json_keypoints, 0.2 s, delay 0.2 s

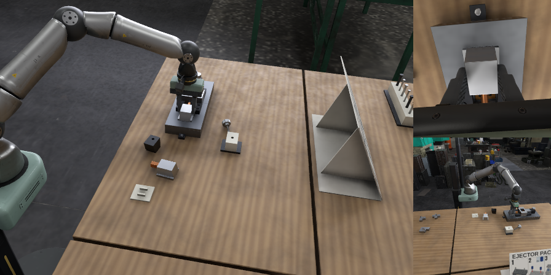R 441 -482 925, 0 0 -100, -2 100 0, 40. Base. Camera -638 -711 1713, 76 10 -64, 18 -98 5
{"arm": {"points": [441.6, -482.2, 1044.8, 442.1, -511.7, 924.7, 440.8, -451.9, 924.9]}, "base": [0.0, 0.0, 0.000]}

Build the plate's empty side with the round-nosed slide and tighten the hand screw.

{"arm": {"points": [471.3, -481.7, 1046.7, 472.2, -506.2, 926.7, 471.1, -456.6, 926.8]}, "base": [-0.2, 0.0, 0.000]}
